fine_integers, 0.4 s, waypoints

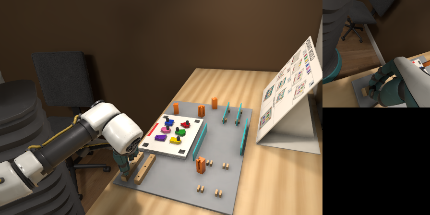R 324 -289 44, 0 0 -100, 17 99 0, 4, tips 15 37 125, 24 56 126, 6 56 126, -10 40 66, -21 39 59. Base. Camera 222 -856 559, 35 80 -49, 89 -45 -10
32391,-28947,4422,2710,31289,-51,408,1476,3659,12489,2395,5569,12604,614,5564,12570,-977,4015,6557,-2146,3915,5938,0,0,0

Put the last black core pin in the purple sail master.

32427,-28890,5766,2711,31282,-40,0,1587,5122,11948,2230,4829,12275,601,4979,12236,-975,4014,6122,-2038,4017,5510,-6,-6,-1
